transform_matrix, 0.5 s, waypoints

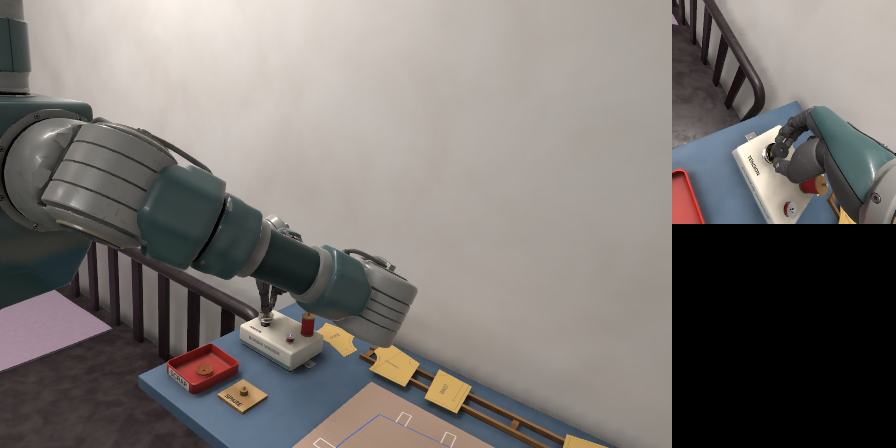R 549 -54 980, 0 0 -100, 94 33 0, 18, tips 12 30 124, 24 63 125, 6 64 126, -10 40 64, -21 40 58. Base. Camera -248 -533 1471, 88 37 -29, 41 -90 11
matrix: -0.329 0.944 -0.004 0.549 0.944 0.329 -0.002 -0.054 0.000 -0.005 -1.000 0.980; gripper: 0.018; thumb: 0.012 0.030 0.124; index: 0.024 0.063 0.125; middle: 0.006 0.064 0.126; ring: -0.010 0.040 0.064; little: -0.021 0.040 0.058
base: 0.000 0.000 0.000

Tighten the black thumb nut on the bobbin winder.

matrix: 0.297 0.955 -0.004 0.550 0.955 -0.297 -0.005 -0.054 -0.006 -0.003 -1.000 0.981; gripper: 0.002; thumb: 0.019 0.044 0.120; index: 0.023 0.056 0.124; middle: 0.005 0.054 0.122; ring: -0.010 0.040 0.058; little: -0.021 0.040 0.055
